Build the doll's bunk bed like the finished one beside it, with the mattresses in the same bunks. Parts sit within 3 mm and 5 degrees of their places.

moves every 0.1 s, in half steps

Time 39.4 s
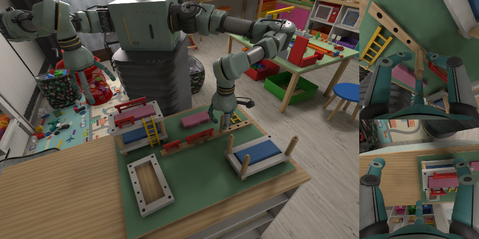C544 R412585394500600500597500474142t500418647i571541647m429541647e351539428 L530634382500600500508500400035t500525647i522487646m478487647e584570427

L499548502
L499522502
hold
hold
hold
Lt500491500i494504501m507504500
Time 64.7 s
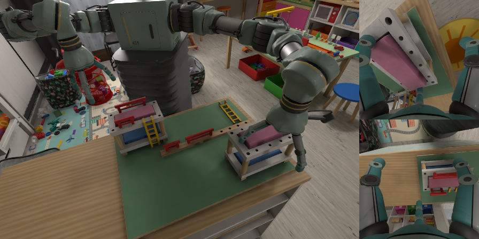C544 R412585394500600500597500474142t500418647i571541647m429541647e351539428 L559612337499600503533504406142t500590640i583454638m417454638e567561405

hold
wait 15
L498502503t500501500
L498504503t500504499i498499501m502499501
Lt500509495i503497497m497496497
Lt500511492i506495495m494494495
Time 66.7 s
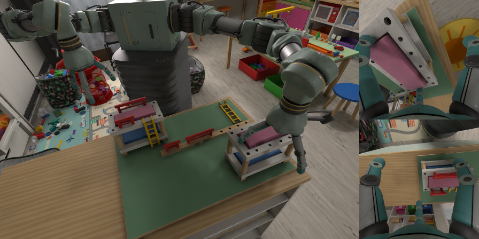C544 R412585394500600500597500474142t500418647i571541647m429541647e351539428 L559613337499600503533503406142t500597637i584452637m416452637e567562405

Li507495495m494495495
Li505497496
Li502499499
L500496504
L500476504
L498456503
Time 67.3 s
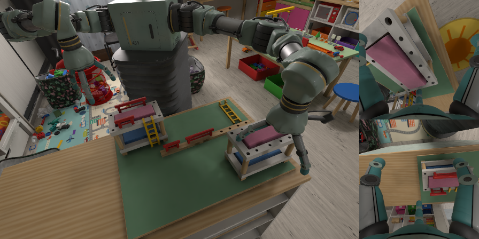C544 R412585394500600500597500474142t500418647i571541647m429541647e351539428 L559611337499600503533504406142t500603632i590448633m411448633e567561406

L498460503
hold
hold
hold
L495478518498514499500t500496504i497501501m504502502
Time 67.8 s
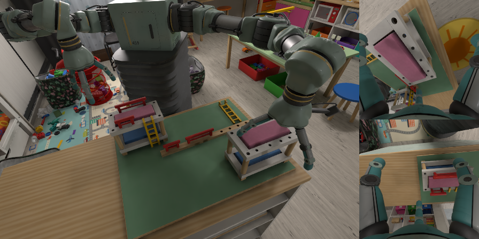C544 R412585394500600500597500474142t500418647i571541647m429541647e351539428 L559606337499600503533504406142t500603632i590448633m411448633e567558405

L490456535495530497500t500488509i491505507m510506508
L485458565490556497500t500487509i491505507m510506508
L481480588487576499500t500487508i492505506m511507508
L479498603486592501500t500490507i488507508m511506508
L478504609485600503500t500492505i488507507m510506506
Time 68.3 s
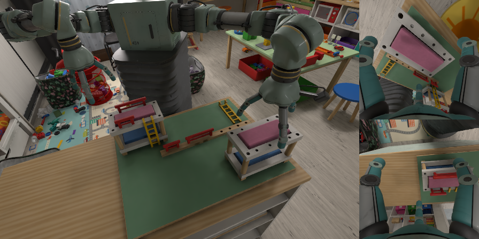C544 R412585394500600500597500474142t500418647i571541647m429541647e351539428 L556600351500600496490496401142t500586644i578455642m424456643e579557419

L476504613485604506500t500493502i490506505m509506503
L476504613486606508500t500492500i491505502m510506501
L476502613489606512500i488507501m511506500
L476504613490606515500t500496500i490506500m510506500
L477504611491606516500t500494500i491506500m509505500
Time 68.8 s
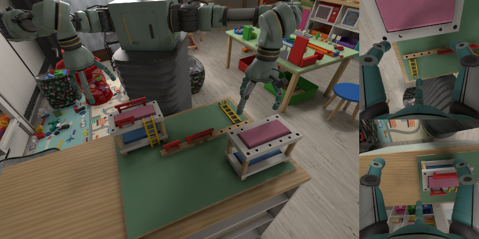C544 R412585394500600500597500474142t500418647i571541647m429541647e351539428 L551601375487599489421483440126t500575646i560465647m441466647e592558442

L478504609493606517500t500491500i497502500m504502500
L478504609497604519500t500491500i496502500m503502500
L477504608501604519500t500493500i500499500m501500500e513502551
L477502608503604520500t500496501i489506500m511507500e508504539
L475504607505606519500t500502500i499500500m501501500e504504525
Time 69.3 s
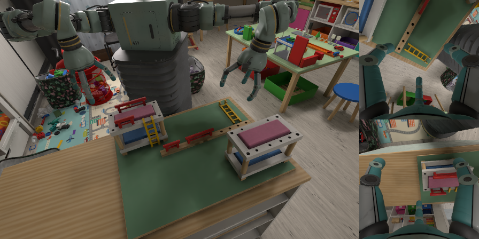C544 R412585394500600500597500474142t500418647i571541647m429541647e351539428 L546601400471595505406470516108t500564647i554469647m448470647e596558458

L475510607506606517500t500498500i496502500m504502500
L475518607510606515500i503499500m496497500
L475544603511604513500
L475572598515598510500
L478608581512580507500
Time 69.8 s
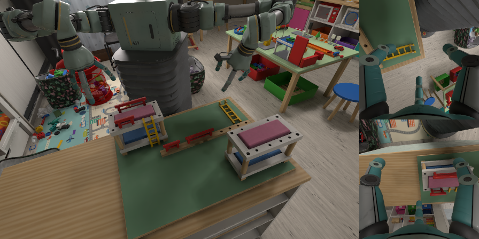C544 R412585394500600500597500474142t500418647i571541647m429541647e351539428 L541608424476591535449458575106t500562647i553470647m447469647e597557460

L483628559509558505500
L490624538505534503500
L496604520503518502500
L497568510
hold
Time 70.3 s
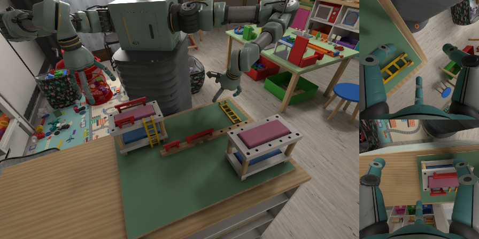C544 R412585394500600500597500474142t500418647i571541647m429541647e351539428 L539632432486588545473452584107t500562647i553470647m447469647e595559452

hold
hold
L499502502t500496500i499500500m502501500
L499504502t500488500i492504500m509505500
Lt500488500i491505500m510506500
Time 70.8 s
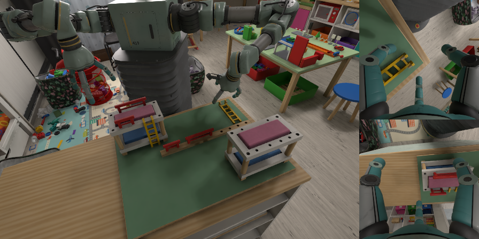C544 R412585394500600500597500474142t500418647i571541647m429541647e351539428 L539633432485588545473453584100t500557647i551471647m450471647e595559452

Li491505500m510506500
Lt500496500i490506500m510506500
L499504502t500497500i490506500m510506500
L499520502t500495500i495503500m504503500
L498538499498500499500i495503500m504502500
